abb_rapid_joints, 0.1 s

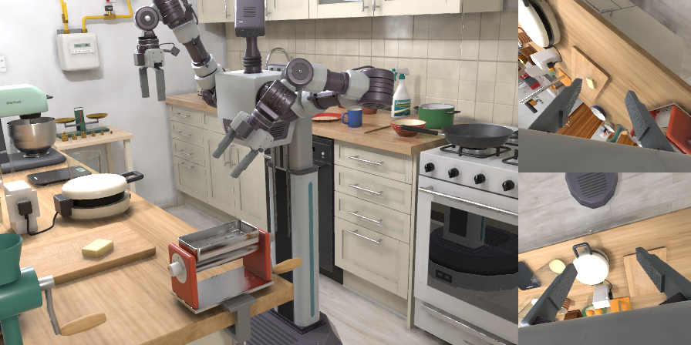R joints 151 -6 -120 75 -76 67 163, 445 26 371, 0 0 -100, 0 100 0, 104. L joints 45 103 -26 126 -58 20 146, 421 386 214, 54 -37 -76, -10 86 -49, 74. Torso joints 701. Camera 1142 1564 582, -55 -79 -27, -81 58 -4
T_ROB_R: MoveAbsJ [150.9,-6.0,-119.5,75.3,-76.4,67.1,162.7], vmax, fine, tool0;
T_ROB_R: g_MoveTo 104.0;
T_ROB_L: MoveAbsJ [45.2,103.3,-25.6,126.2,-57.9,19.9,146.2], vmax, fine, tool0;
T_ROB_L: g_MoveTo 73.7;
Set_torso [700.6];

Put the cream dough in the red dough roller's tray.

T_ROB_R: MoveAbsJ [150.9,-6.1,-119.7,75.2,-76.4,67.2,162.6], vmax, fine, tool0;
T_ROB_L: MoveAbsJ [42.9,87.7,-16.4,123.9,-67.1,11.0,149.9], vmax, fine, tool0;
T_ROB_L: g_MoveTo 69.7;
